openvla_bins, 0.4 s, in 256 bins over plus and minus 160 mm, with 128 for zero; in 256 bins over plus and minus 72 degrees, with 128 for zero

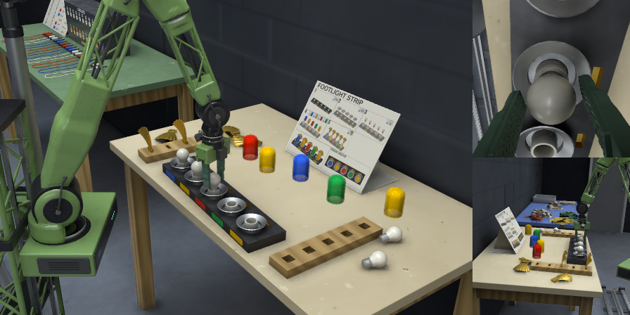R -71 77 1829, 0 90 44, 63 -34 70, 55. Base. Camera 959, 0 -90 -44

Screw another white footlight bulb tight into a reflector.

128 128 128 128 126 127 102 128 128 128
